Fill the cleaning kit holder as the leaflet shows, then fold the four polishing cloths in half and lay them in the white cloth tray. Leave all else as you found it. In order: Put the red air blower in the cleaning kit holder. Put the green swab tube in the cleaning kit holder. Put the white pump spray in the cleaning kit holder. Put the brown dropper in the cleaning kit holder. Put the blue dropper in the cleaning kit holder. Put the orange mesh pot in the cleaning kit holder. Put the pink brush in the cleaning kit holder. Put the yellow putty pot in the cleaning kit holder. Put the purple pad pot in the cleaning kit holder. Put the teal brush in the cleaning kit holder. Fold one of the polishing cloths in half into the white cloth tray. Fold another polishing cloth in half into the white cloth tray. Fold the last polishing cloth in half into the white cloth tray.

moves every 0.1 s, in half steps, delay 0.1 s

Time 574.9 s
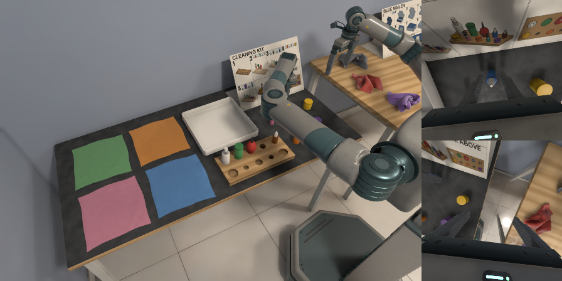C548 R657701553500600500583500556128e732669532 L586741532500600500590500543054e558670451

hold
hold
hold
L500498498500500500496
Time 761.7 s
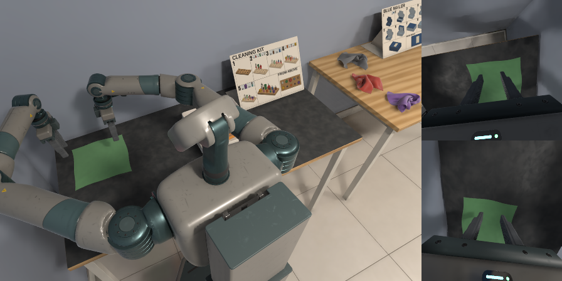C548 R387716459495600498540500408051e476656462 L338716437506600502460500592051e345654351

R508580498500502498500 L508580500500502502500
R508584498 L508582500500502502500
R506582498502502498500 L508582500
R506578498 L506578500500500502500
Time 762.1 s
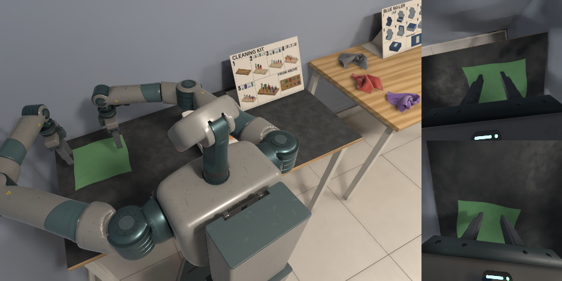C548 R388729458496600498539499408051e476663462 L339729437505600502461501592051e345659351

R506570498 L506570500500500502500
R506560500 L506560500
R506548500500500498500 L506548500500500502500
R506536500 L506536500500500502500
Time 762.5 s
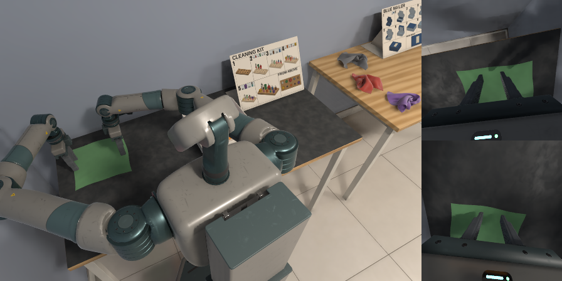C548 R388742458497600498539500408051e476671461 L339742438504600501461500592051e345666352

R504526498 L504526500
R504520498 L504520500
R502516498 L504516500
R502514500 L504512500
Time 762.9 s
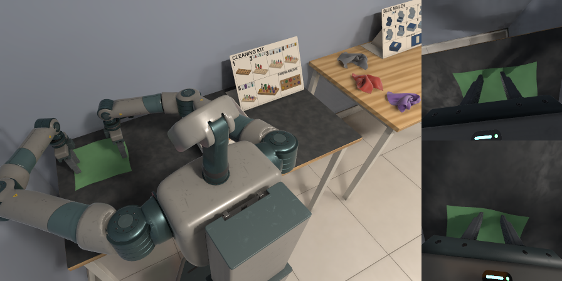C548 R388745458498600498539499408051e476673460 L339746438504600501461500592051e345668352

R502512500 L502510500
L502506500
R502504498 L502504500
hold
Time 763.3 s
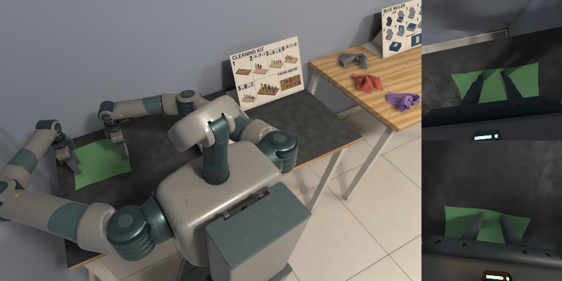C548 R388747458498600498539499408051e475674460 L339747438503600501461500592050e345669352

hold
hold
R502500498500500500495 L504500500500500500495
hold
hold
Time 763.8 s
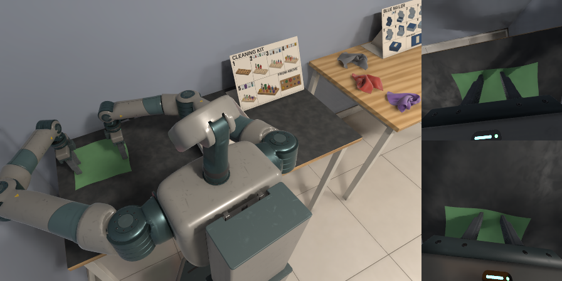C548 R388747458498600499539500408046e475674460 L339747438503600501461500592046e345669353

R504500498
R504500498500500502495 L504500498500500500495
hold
hold
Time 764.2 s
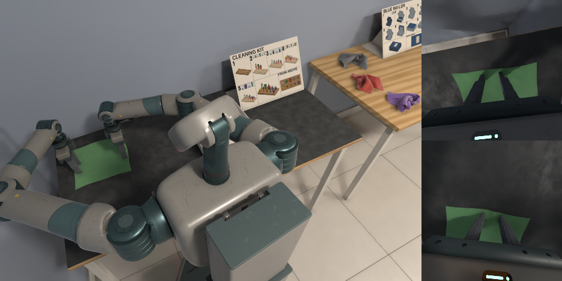C548 R388747458497600499539500408041e476674460 L339747438503600501461500592041e345669352

hold
hold
R502500500500500500496 L502500498500500500496
hold
hold
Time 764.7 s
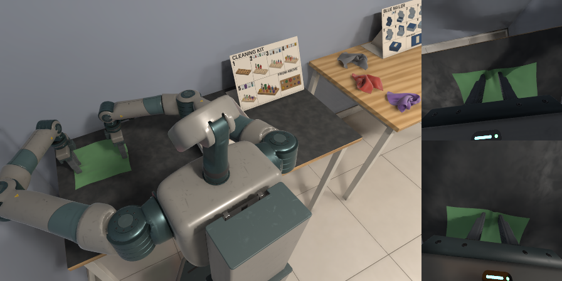C548 R388747458497600499539500408037e476674460 L340747438503600501461500592037e345669352

hold
hold
R502500500500500500496 L502500500500500500496
hold
